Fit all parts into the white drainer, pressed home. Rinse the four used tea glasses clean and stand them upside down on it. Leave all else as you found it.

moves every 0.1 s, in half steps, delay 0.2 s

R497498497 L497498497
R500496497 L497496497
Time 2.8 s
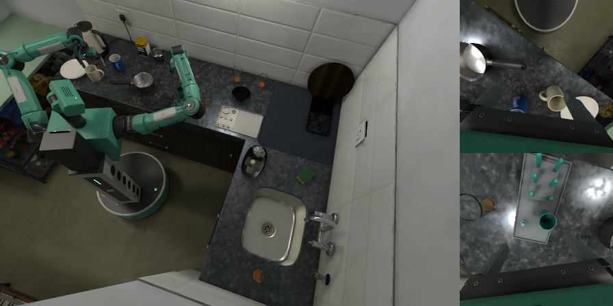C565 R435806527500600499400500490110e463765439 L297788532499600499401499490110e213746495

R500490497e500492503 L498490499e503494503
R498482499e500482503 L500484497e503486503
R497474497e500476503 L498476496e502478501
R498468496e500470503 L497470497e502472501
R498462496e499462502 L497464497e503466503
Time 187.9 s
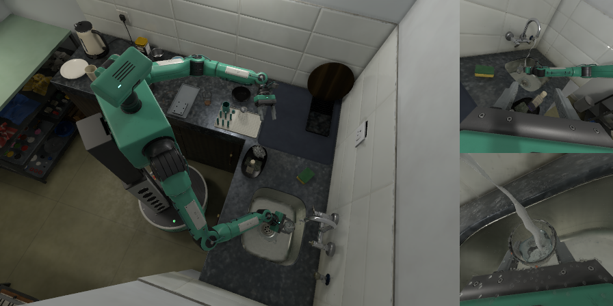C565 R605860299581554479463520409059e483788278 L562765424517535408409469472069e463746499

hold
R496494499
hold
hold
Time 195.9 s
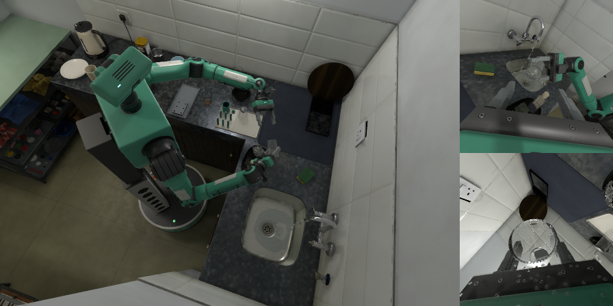C565 R571783394558520579444580521059e458815332 L561771420520535409410469468081e461750498

L497498500
R497496500
hold
hold
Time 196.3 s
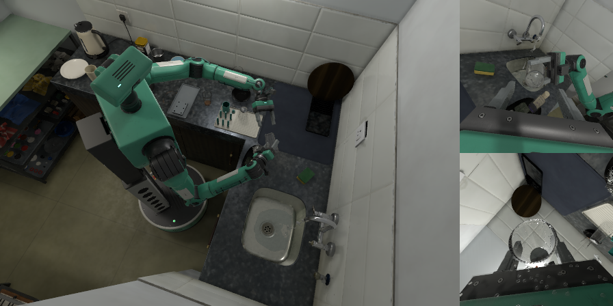C565 R570781400552521583442580517059e462815333 L561771420520535409410469468081e461750498

hold
hold
hold
hold
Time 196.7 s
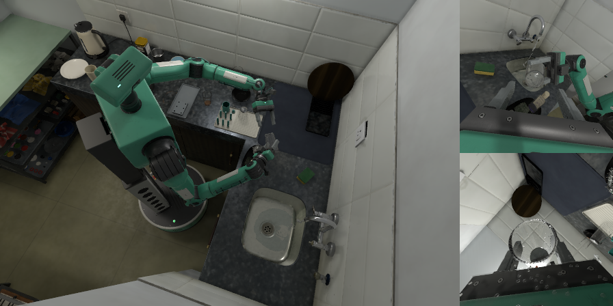C565 R570781400553521583442580517059e462815333 L561771420520535409410469468081e461750498

hold
hold
hold
hold
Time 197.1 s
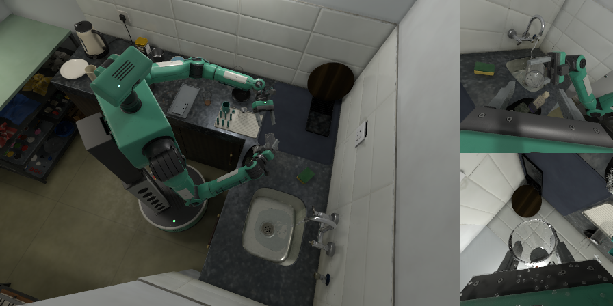C565 R570781400553521583442580517059e462815333 L561771420520535409410469468081e461750498

hold
hold
hold
hold
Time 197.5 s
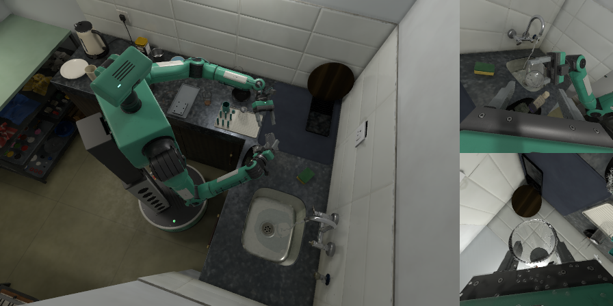C565 R570781400553521583442580517059e462815333 L561771420520535409410469468081e461750498

hold
hold
hold
hold
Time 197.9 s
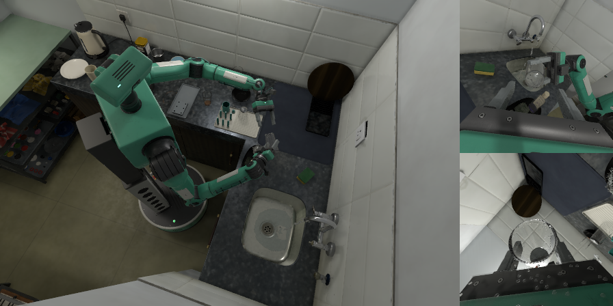C565 R570781400553521583442580517059e462815333 L561771420520535409410469468081e461750498

hold
hold
hold
hold
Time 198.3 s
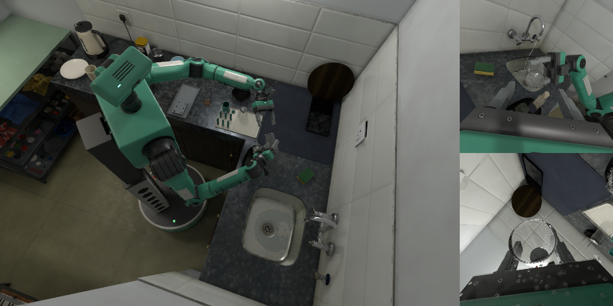C565 R570781400553521583442580517059e462815333 L561771420520535409410469468081e461750498

hold
hold
hold
hold
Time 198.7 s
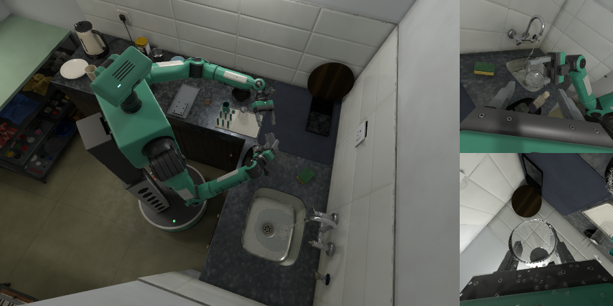C565 R570781400553521583442580517059e462815333 L561771420520535409410469468081e461750498

hold
hold
hold
hold
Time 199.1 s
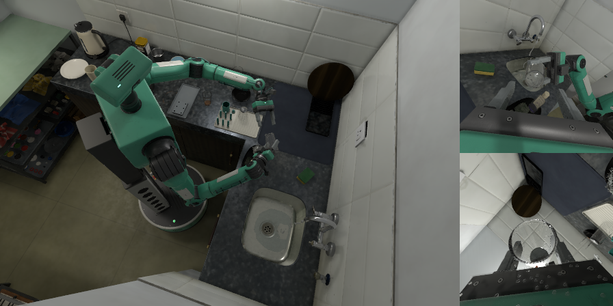C565 R570781400553521583442580517059e462815333 L561771420520535409410469468081e461750498

hold
hold
hold
hold
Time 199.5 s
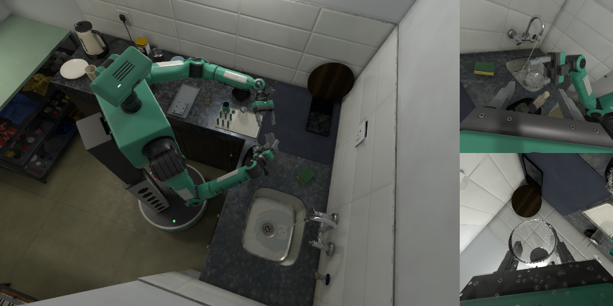C565 R570781400553521583442580517059e462815333 L561771420520535409410469468081e461750498

hold
hold
hold
hold
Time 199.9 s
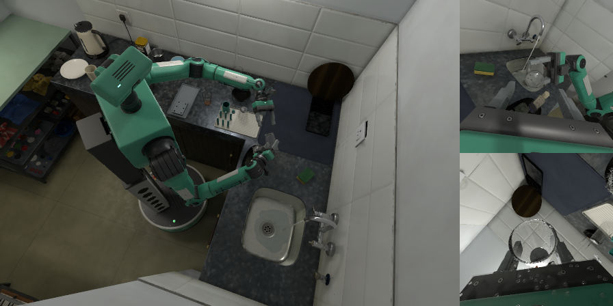C565 R570781400553521583442580517059e462815333 L561771420520535409410469468081e461750498

hold
hold
hold
hold
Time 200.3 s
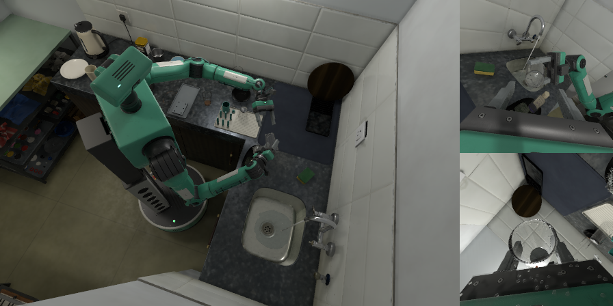C565 R570781400553521583442580517059e462815333 L561771420520535409410469468081e461750498

hold
hold
hold
hold
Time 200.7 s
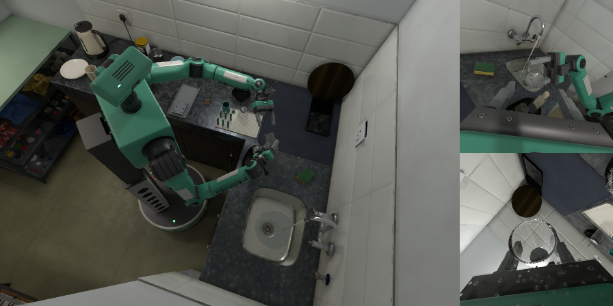C565 R570781400553521583442580517059e462815333 L561771420520535409410469468081e461750498

hold
hold
hold
hold
